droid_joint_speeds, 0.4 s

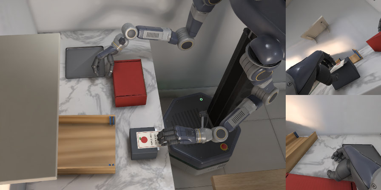R joints 2 18 4 87 26 -58 23, 593 -140 76, 22 63 -74, 94 -33 0, 40, tips 15 19 124, 21 75 125, 4 74 125, -12 75 122, -28 76 109. L joints 0 -26 24 102 119 -38 -112, 431 260 80, 79 -16 -59, -58 11 -81, 30, tips 15 -25 124, 21 -69 125, 4 -70 125, -13 -70 121, -28 -72 109. Torso joints 557. Base. Camera 758 767 1321, -21 -50 -84, -95 30 6

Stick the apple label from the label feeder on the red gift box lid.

[0.00, 0.00, 0.00, 0.00, 0.00, 0.00, 0.00, 0.58, 0.000, 0.000, 0.000, 0.000, 0.000, 0.000, 0.000, 0.000, 0.000, 0.000, 0.000, 0.000, 0.000, 0.000, 0.000, 0.01, 0.03, -0.02, -0.02, 0.01, 0.00, -0.02, 0.70, 0.000, -0.005, 0.000, 0.000, 0.005, 0.000, 0.000, 0.004, -0.001, 0.000, 0.006, 0.000, 0.000, 0.006, 0.000, 0.000, 0.000, 0.000, 0.000]
